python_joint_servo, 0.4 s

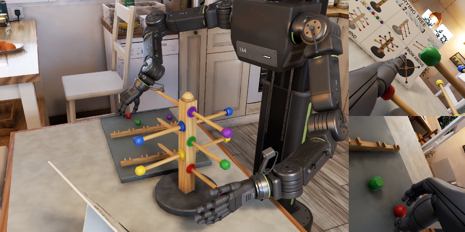R joints 77 56 -106 110 29 -66 70, 523 -274 34, 0 -29 -96, 100 1 0, 32, tips 13 17 104, 20 61 105, 5 61 105, -9 33 55, -17 33 50. L joints 22 30 1 66 105 -38 14, 647 330 105, 47 -88 -6, -87 -47 13, 25, tips 47 -87 62, 23 -121 81, 3 -129 86, -15 -122 82, -33 -103 71. Torso joints 698. Base. Camera 1090 821 611, -53 -73 -44, -81 59 0
right.servo_j([1.346, 0.971, -1.856, 1.913, 0.505, -1.155, 1.228])
right.gripper.move(0.032)
right.move_thumb(0.013, 0.017, 0.104)
right.move_index(0.020, 0.061, 0.105)
right.move_middle(0.005, 0.061, 0.105)
right.move_ring(-0.009, 0.033, 0.055)
right.move_little(-0.017, 0.033, 0.050)
left.servo_j([0.375, 0.517, 0.020, 1.145, 1.834, -0.672, 0.238])
left.gripper.move(0.025)
left.move_thumb(0.047, -0.087, 0.062)
left.move_index(0.023, -0.121, 0.081)
left.move_middle(0.003, -0.129, 0.086)
left.move_ring(-0.015, -0.122, 0.082)
left.move_little(-0.033, -0.103, 0.071)
torso.move(0.698)
base.move(0.000, 0.000, 0.000)

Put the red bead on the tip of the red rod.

right.servo_j([1.320, 0.970, -1.848, 1.896, 0.486, -1.140, 1.231])
right.gripper.move(0.019)
right.move_thumb(0.013, 0.023, 0.105)
right.move_index(0.020, 0.053, 0.105)
right.move_middle(0.005, 0.053, 0.105)
right.move_ring(-0.009, 0.034, 0.055)
right.move_little(-0.018, 0.033, 0.050)
left.servo_j([0.376, 0.516, 0.021, 1.142, 1.835, -0.673, 0.234])
left.move_thumb(0.047, -0.087, 0.063)
left.move_ring(-0.014, -0.121, 0.082)
torso.move(0.699)
